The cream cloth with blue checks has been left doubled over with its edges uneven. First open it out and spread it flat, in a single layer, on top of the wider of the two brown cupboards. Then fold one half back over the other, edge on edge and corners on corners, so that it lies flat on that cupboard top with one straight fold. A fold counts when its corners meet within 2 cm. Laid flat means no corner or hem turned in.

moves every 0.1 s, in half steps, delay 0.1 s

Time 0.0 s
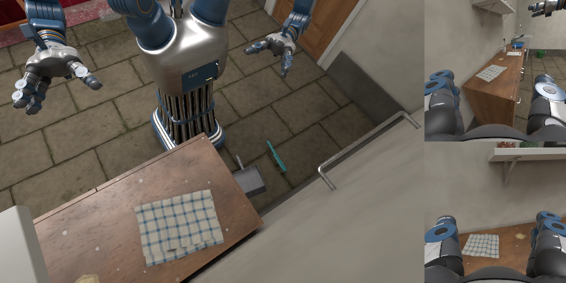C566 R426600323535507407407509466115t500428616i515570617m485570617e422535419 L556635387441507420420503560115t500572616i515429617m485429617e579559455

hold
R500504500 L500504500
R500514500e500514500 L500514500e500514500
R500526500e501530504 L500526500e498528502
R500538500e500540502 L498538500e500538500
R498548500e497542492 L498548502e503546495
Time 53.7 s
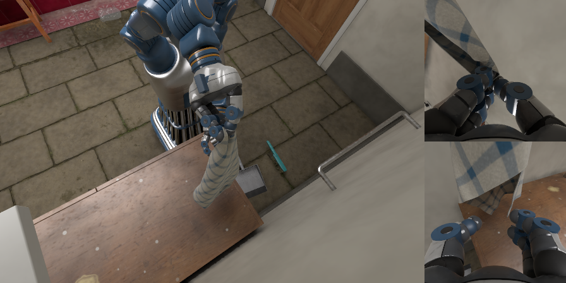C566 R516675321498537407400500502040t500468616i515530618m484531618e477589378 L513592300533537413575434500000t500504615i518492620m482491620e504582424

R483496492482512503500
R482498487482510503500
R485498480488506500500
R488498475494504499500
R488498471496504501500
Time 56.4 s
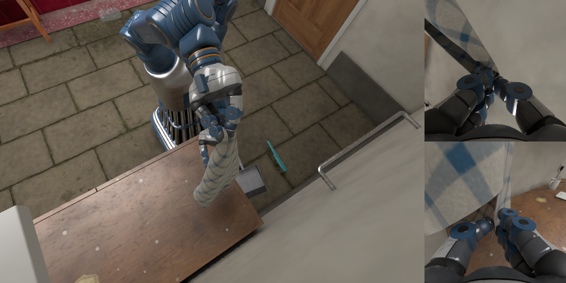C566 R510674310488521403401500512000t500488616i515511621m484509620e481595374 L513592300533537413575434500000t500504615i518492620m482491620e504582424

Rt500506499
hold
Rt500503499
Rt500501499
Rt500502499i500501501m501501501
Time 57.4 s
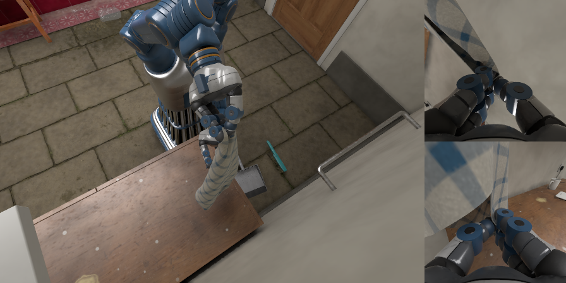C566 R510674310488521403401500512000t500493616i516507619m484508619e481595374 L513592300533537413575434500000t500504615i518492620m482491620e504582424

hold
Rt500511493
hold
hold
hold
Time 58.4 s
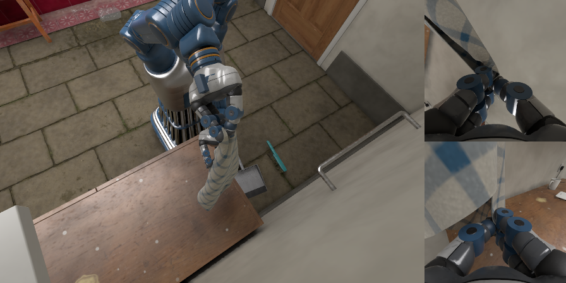C566 R510674310488521403401500512000t500494616i517507619m483508620e481595374 L513592300533537413575434500000t500504615i518492620m482491620e504582424

hold
hold
hold
hold
R484492490499494504500 L502498500501506494500
R470482476499488508500 L506498497502512486500
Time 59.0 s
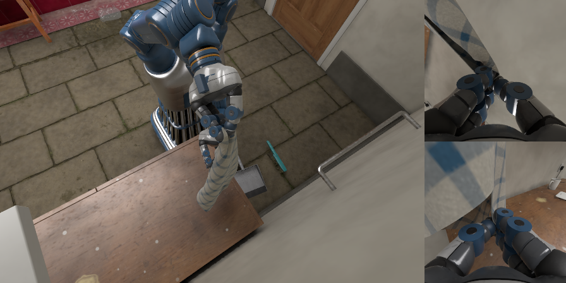C566 R510674310488521403401500512000t500494616i517507619m483508620e481595374 L513592300533537413575434500000t500504615i518492620m482491620e504582424

R457476466500482512500 L506500497503516477500
R447470459498478514500 L508500497504520473500
R445468456498476514500 L508498497504524473500
R447468455500476516500 L510500499504524473500
R447468455500478516500 L512500498504524471500
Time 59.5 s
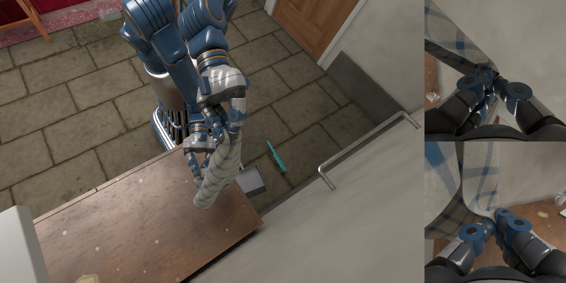C566 R498667300503519402401489495000t500494616i517507619m483508619e467588373 L514592299525534410559420486000t500504615i518492620m482491620e509580425

R449466455498476514500 L510502497504524471500
R453466454498476514500 L512504496504522473500
R455466456500476516500 L512506496504522473500
R461466457500476516500 L514508496504524473500
R465466457498474516500 L514510496504524473500
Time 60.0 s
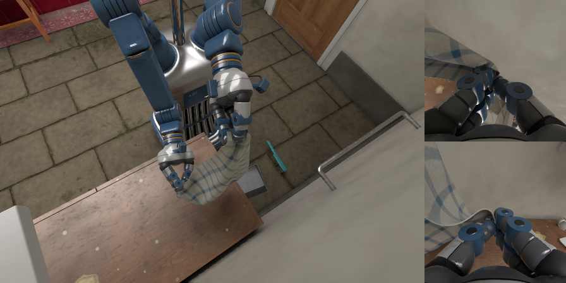C566 R485658287521521405407474473000t500494616i517507619m483508619e449583375 L518593298514533407531409473000t500504615i518492620m482492620e519579426

R467468456498474516500 L516510496504522473500
R469468456500474516500 L514510496504524471500
R472466458500474516500 L514512496504524471500
R472466458498474516500 L516514496502522473500
R471466456498474516500 L515518494504524473500
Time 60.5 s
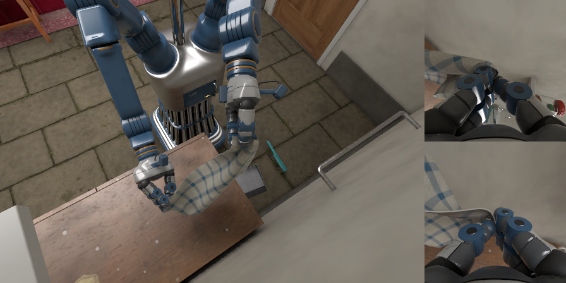C566 R476649275540525412422460453000t500494616i517507619m483508619e437582376 L522596297502535406498406465000t500504615i518492620m482492620e531581424

R473470455498474516500 L515520494504524473500
R478476459498474516500 L517524493504522471500
R482480458498474516500 L517532493504522471500
R483482452499474518500 L525554488504522475500
R484488448499472520500 L534578481503520479500
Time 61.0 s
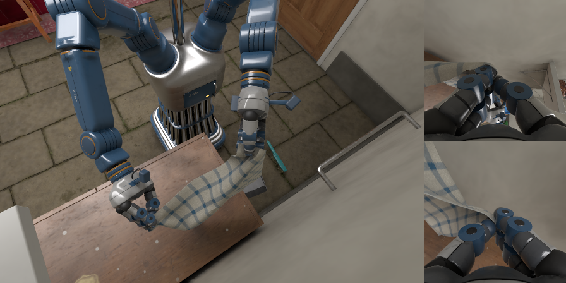C566 R469642262556531423443448437000t500494616i517507619m483508619e430587371 L526603295492539408466413465000t500504615i518492620m482492620e542586421

R491496451501472518500 L535594479503516481500
R495502454500474516500 L531598479501516482500
R496502456498476516500 L529598479501516482500
R496504456498478516500 L532596481503514481500e530552471
R496502460498480512500 L528580484502512486500e523546476
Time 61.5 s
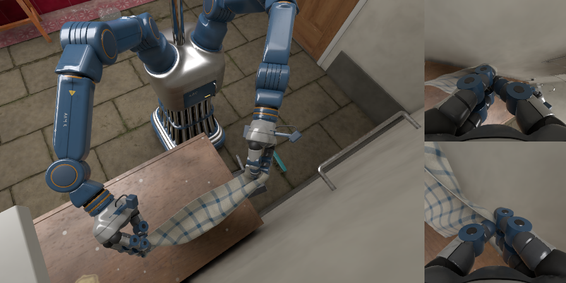C566 R467641249567542439470440426000t500494616i517507619m483507619e434602357 L535628289485544412445422470000t500504615i518492620m482492620e554599414

R498502472497484508500 L520560487501510490500e518540483
R501500490499492504500 L509532495501504494500e511526490
L502508502e504508497
R498494502498500500500
hold
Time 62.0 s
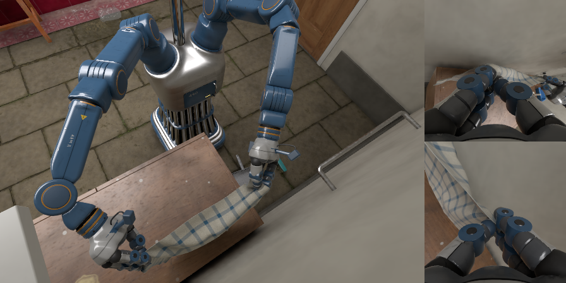C566 R467642242571547447484438423000t500494616i517507619m483507619e436620348 L540642286483547413436428473000t500504615i518492620m482492620e558608410

hold
hold
hold
hold
hold
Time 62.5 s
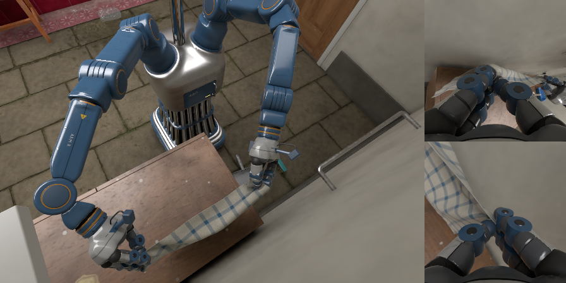C566 R466641242570547447484437424000t500494616i517507619m483507619e436620348 L540641287483547413437428473000t500504615i518492620m482492620e558608410

hold
hold
hold
hold
hold
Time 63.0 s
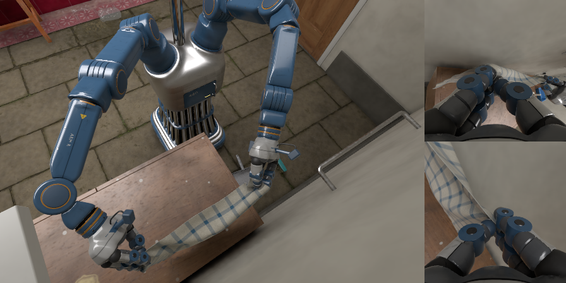C566 R466641242570547447484437424000t500494616i517507619m483507619e436620348 L540641287483547413437428473000t500504615i518492620m482492620e558608410

hold
hold
hold
hold
hold
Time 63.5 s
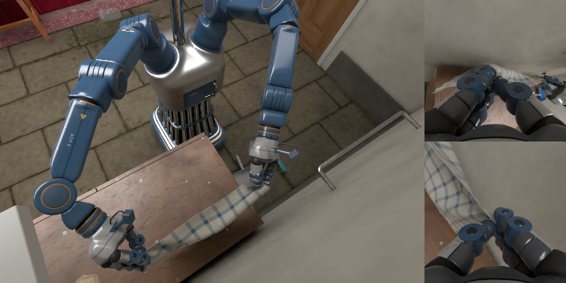C566 R466641242570547447484437424000t500494616i517507619m483507619e436620348 L540641287483547413437428473000t500504615i518492620m482492620e558608410

hold
hold
hold
hold
hold
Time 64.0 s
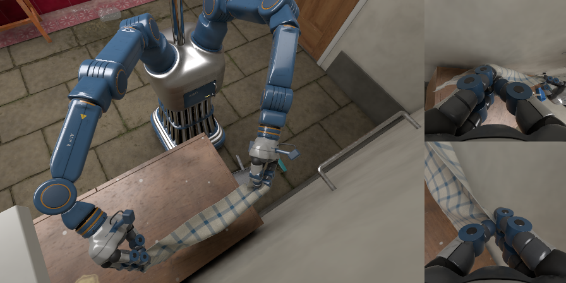C566 R466641242570547447484437424000t500494616i517507619m483507619e436620348 L540641287483547413437428473000t500504615i518492620m482492620e558608410

hold
hold
hold
R496504501 L494516501
R490512499 L490534499
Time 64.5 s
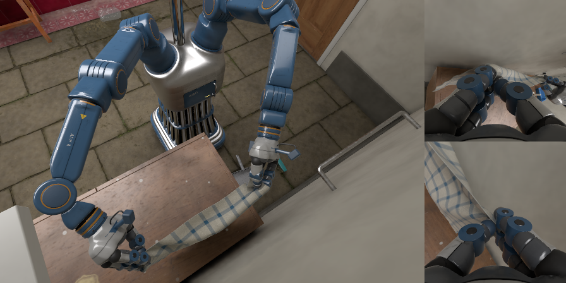C566 R466641242570547447484437424000t500494616i517507619m483507619e436620348 L540641287483547413437428473000t500504615i518492620m482492620e558608410

R483518496 L486548498
R481520497 L484556498
R479526505 L481562507500502500500
R476534516 L480562517502504500500
R472544532 L477556534504506499500
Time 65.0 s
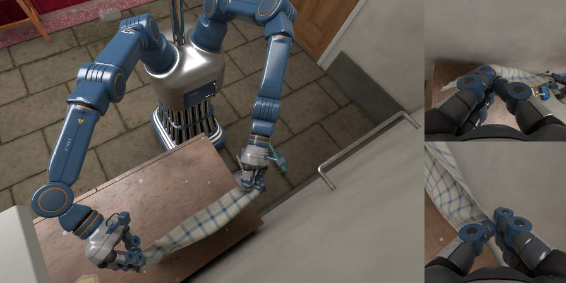C566 R462647242570547447484438424000t500494616i517507619m483507619e434622348 L536655286483547414436428473000t500504615i518492620m482492620e556609408

R471556549500498502500 L473552547506510497500
R470560557 L473548552508510497500
R472560557502498502500 L471550553508510499500
R470562555 L471550553508510499500
R469562553502498500500 L473550552508510499500
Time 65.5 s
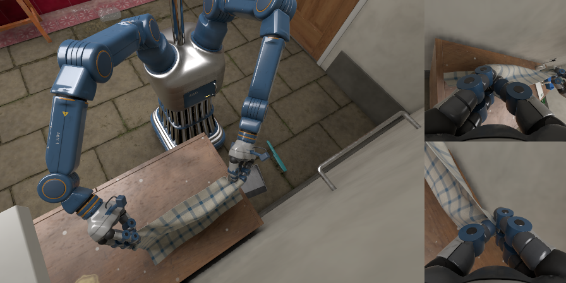C566 R454662254571548447485438423000t500494616i517507619m483507619e428609355 L529670298476552418433430475000t500504615i518492620m482492620e554605410

R470560555502496500500 L473546552506510499500e503494506
R472558555500496502500 L475546550506510499500e505496503
R475556552500498502500 L477544550508510499500e500496502
R475556550 L475542548508510499500
R473556550502498502500 L477542548506510499500
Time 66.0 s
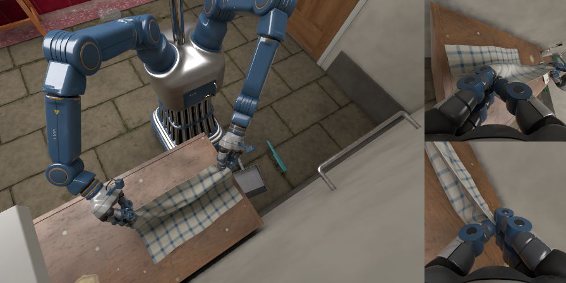C566 R446679269571548449487438423000t500494616i517507619m483507619e420607358 L522684312469557424430432477000t500504615i518492620m482492620e553602411

R475554550 L477540548506510499500
R475554550 L477540548508510499500
R475554550500498500500 L479540548508510499500
R475556550500496502500 L479540548506510499500
R477552550 L478538546506510499500
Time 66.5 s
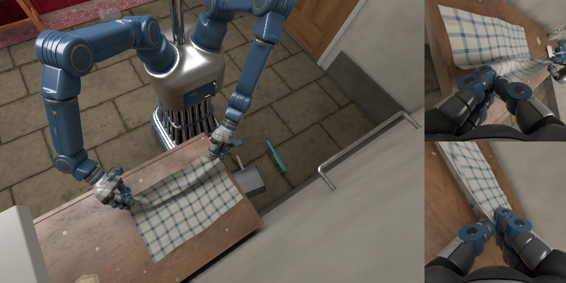C566 R439695283571549450488438422000t500494616i517507619m483507619e414609359 L516695326463562431428434479000t500504615i518492620m482492620e552602410

R480540541 L481530537
R484530531502500500500 L484522531
R486524528 L484518529
R486522528 L486518528
R487518524 L489516524
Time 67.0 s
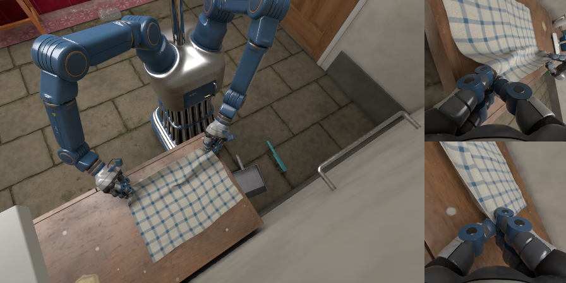C566 R434705294572550451489439422000t500494616i517507619m483507619e410613359 L510703336460564434427435481000t500504615i518492620m482492620e548602408

R490514518 L490512518
R495508509 L496506511
hold
hold
hold
hold
